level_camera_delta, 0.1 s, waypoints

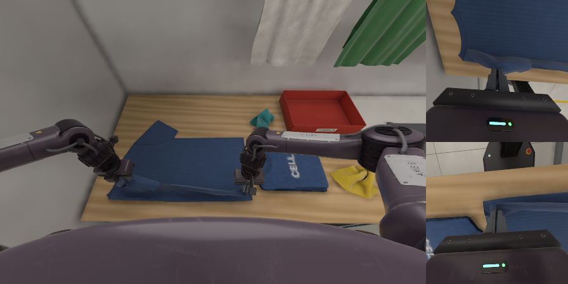R 139 720 209, 0 98 -21, -100 0 0, 3. L -336 634 227, 0 100 0, 100 0 0, 4. Base. Head 0 58. Camera 820, 0 85 53, 100 0 0

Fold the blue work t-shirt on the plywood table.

R501494470506500500497 L498483451502500500499 B500500500 E502499
